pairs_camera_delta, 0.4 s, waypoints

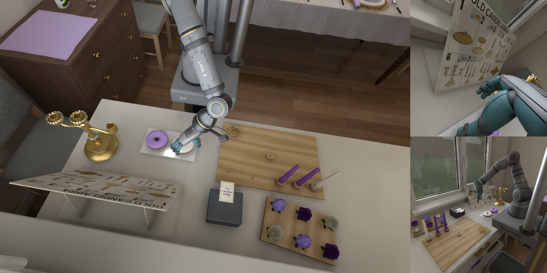R -62 45 736, -5 52 85, -94 27 -22, 64, tips 13 1 105, 18 78 106, 3 78 105. Base. Camera 1597, 5 -52 -86

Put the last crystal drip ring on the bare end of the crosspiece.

position x=+122 y=-43 z=+87 rotation rx=+0.8 ry=-6.1 rz=-10.5 grip=+1 thumb thumb_x=+0 thumb_y=+0 thumb_z=+0 index index_x=+0 index_y=+0 index_z=+0 middle middle_x=+0 middle_y=+0 middle_z=+0 | base forward=+0 left=+0 turn_left=+0.0
